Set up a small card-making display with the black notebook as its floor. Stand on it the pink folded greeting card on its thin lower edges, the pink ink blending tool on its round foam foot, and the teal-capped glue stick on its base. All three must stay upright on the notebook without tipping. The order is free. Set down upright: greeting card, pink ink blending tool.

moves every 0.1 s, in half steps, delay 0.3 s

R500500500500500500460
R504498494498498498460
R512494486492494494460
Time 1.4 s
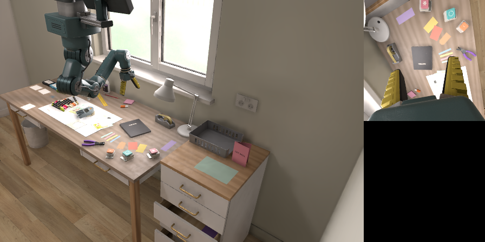C531 R431693657514599500431510428092e386664599

R523488474486490490460
R531482463482488484470
R537478453478486480500
R541474449476484477500
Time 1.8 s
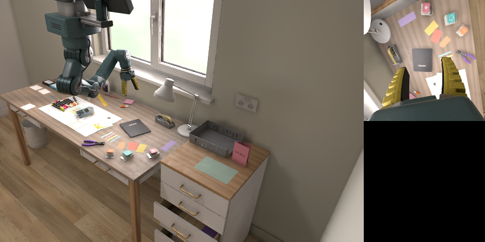C531 R433692655517598497433509426068e386664599

R543474449477482475500
R545474449477482473500
R545474449477482471500
R545474447479484472500
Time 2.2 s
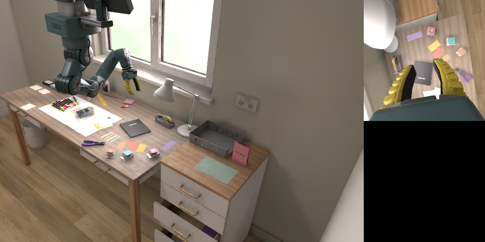C531 R441687645533593485443506418045e385663597

R543474447481484470500
R543472449481484470500
R541474451483484470500
R539476455485486472500
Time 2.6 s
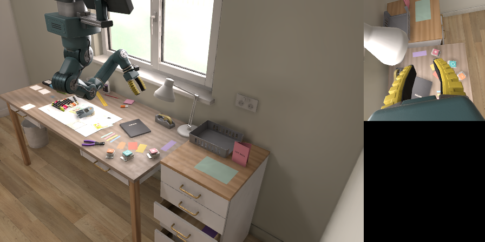C531 R451681634553582477455503411045e383664592

R531482463489488476500
R523486474492492482500
R512494484496496490500
R506496496498498496500
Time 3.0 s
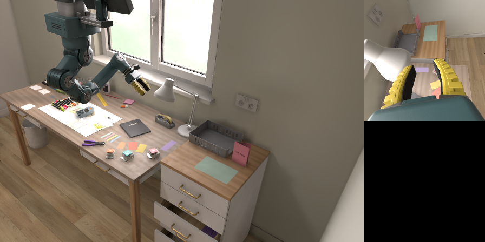C531 R459676624571566475466500406045e379665583

hold
R500500500
hold
B503500500
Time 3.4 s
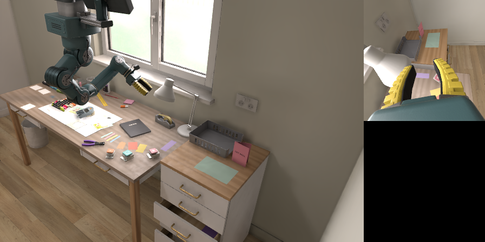C531 R462674621576560476470500405045e377665580

B512500500
B524500500
B535500500
B545500500
B554500500
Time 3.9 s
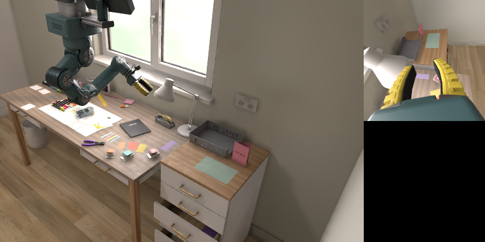C531 R464674619576560475469500405045e379665578

B560500500
B564500500
B566500500
B567500500
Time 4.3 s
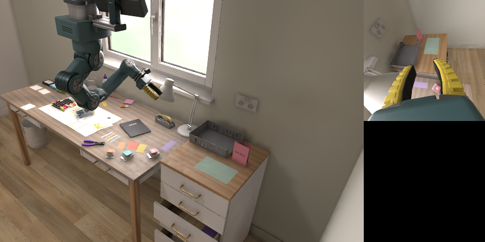C531 R480674607576560475469500405045e393665567

B564500500
B559501500
B553501500
B545500500
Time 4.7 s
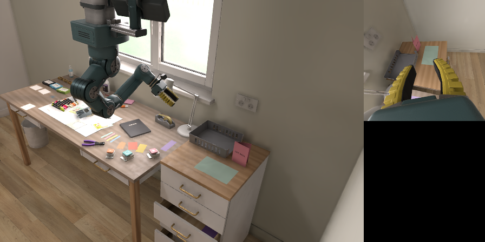C531 R503674589576560475469500405045e415665550

B535499500
B523500500
B512500500
hold
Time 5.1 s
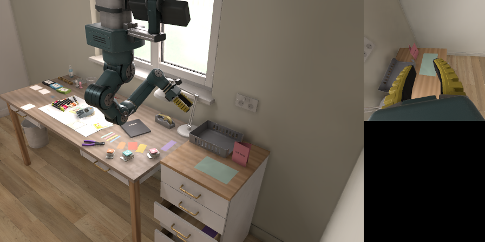C531 R520674576576560475469500405045e434665536

hold
hold
hold
hold
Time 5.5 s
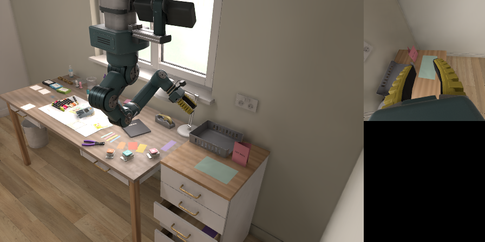C531 R524674573576560476469500405045e439665531

hold
R500506500e500506500
R500518500e500518500
R500530500e500532500
R500540500e500540500
R500550500e498544498
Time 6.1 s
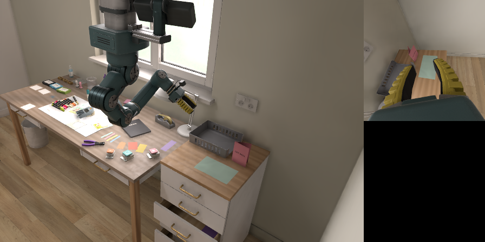C531 R523675573576560476469500405045e439665532

R500554500e498546496
R500548500e500546498
R500546500e500544500
R500544500e500544500
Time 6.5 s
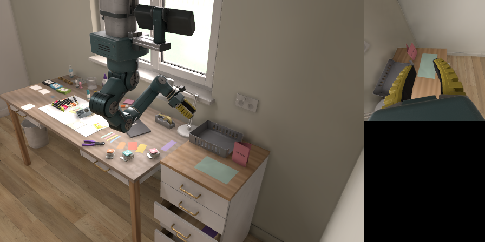C531 R524684573576560475469500405045e439673531

R500544500e500544500
R500542500e500544500
R500542500e500542500
R500542500e500542500
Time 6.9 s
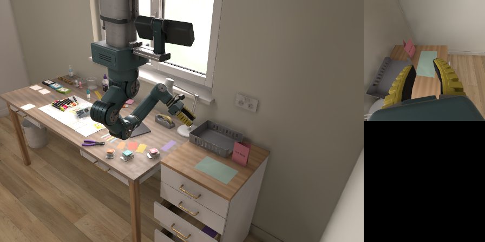C531 R523694573576560475469500405045e439683531

R500540500e500542500
R500538500e500542502
R500540500e500542500
R500542500e500542500
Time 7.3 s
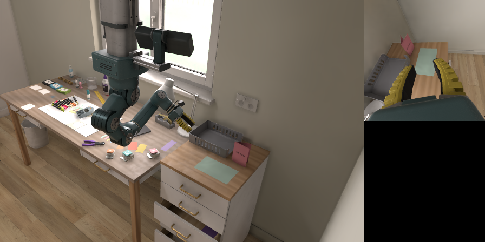C531 R523703573576560475469500405045e439692531

R500540500e500540500
R500538500e500538500
R500534500e500536502
R500524500e502534504
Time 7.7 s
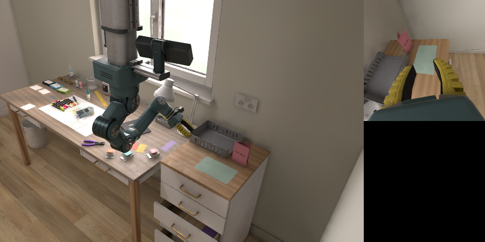C531 R523712573576560475469500405045e439701531

R500510500
hold
hold
hold
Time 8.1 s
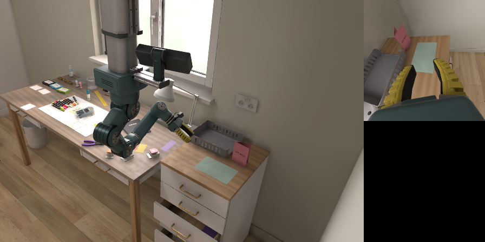C531 R523719573576560476469500405045e439709531

hold
R518502504500502500500e510508518
R540502511500504500500
R566502519500504498500
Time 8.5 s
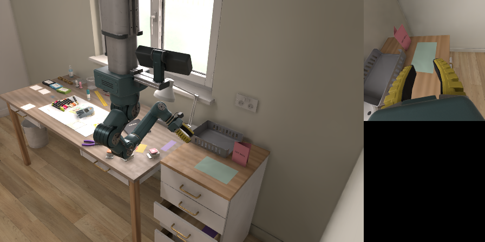C531 R523719573576560476469500405045e439710531

R584504524500506498500
R597504528500508498500
R605504530500508498500
R607504528500508498500
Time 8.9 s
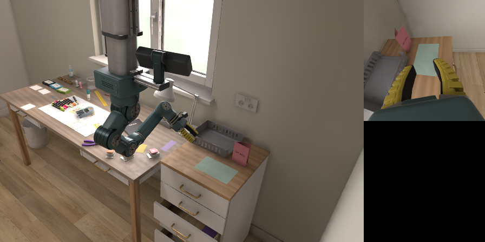C531 R531720575576560474467500406045e443711539

R607504528500508498500
R607504530500508496500
R605504530500508496500
R599504526500506498500
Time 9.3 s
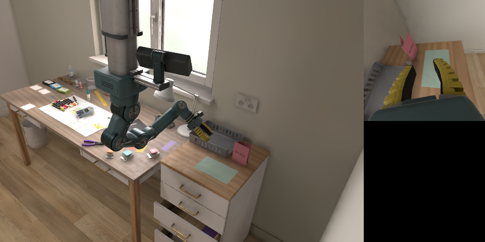C531 R553721581574559468461499408045e457709555

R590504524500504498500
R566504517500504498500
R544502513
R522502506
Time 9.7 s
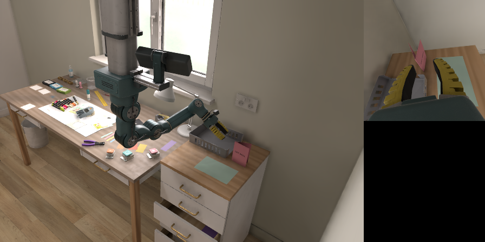C531 R575722587572558463455499411045e474703568

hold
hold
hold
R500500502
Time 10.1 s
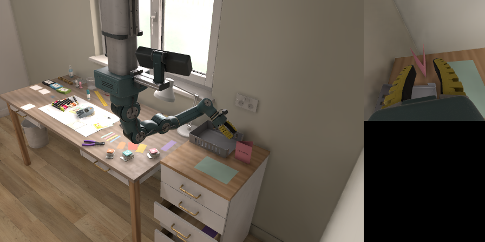C531 R586722590572557461453500412045e483698573

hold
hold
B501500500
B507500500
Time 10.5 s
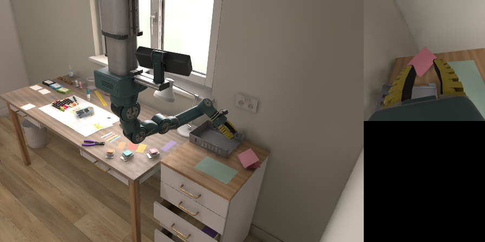C531 R586722590572557462453500412045e483699573

B516501500
B525501500
B533500500
B540499500
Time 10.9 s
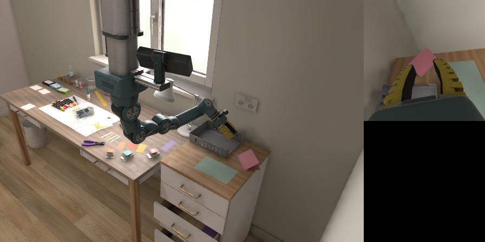C531 R587722589572558462453500412045e483699572

B547500500
B553501500
B559500500
B563500500
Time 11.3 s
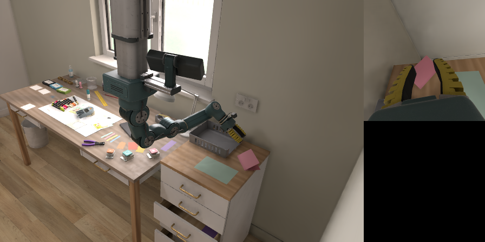C531 R599722580572557461453500412045e494699564

B567500500
B569500500
B571500500
B571500500
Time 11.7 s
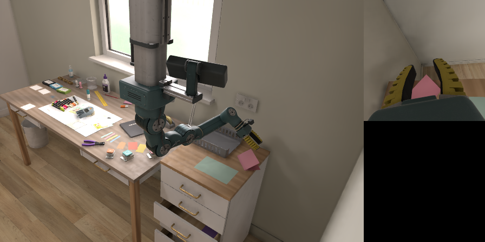C531 R620722564572557461453500412045e514699549

B571500500
B570500500
B567500501
B563500501
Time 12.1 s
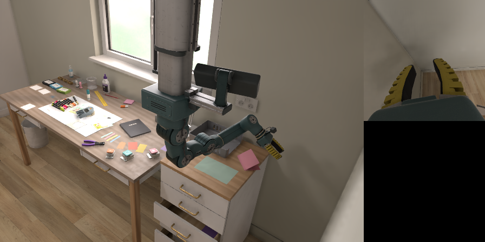C531 R644722545572557461453500412045e538699530

B559500500
B554500500
B547500500
B540500500
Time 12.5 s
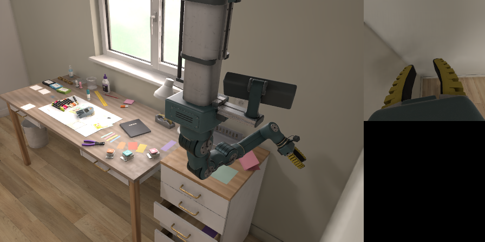C531 R666722528572557462453500412045e560699513

B533500500
B526500500
B517500500
B508500500
